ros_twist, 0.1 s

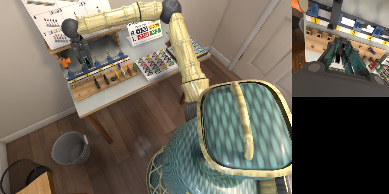R 739 -390 127, 0 0 -100, -72 -70 0, 18. Base. Camera 232 148 817, 14 -49 -86, -97 -26 -1

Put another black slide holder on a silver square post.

twist: {linear: {x: 0.024, y: -0.206, z: 0.058}, angular: {x: 0.04, y: 0.00, z: 0.00}}
gripper: {position: 0.000}
cmd_vel: {linear: {x: 0.000, y: 0.000}, angular: {z: 0.00}}
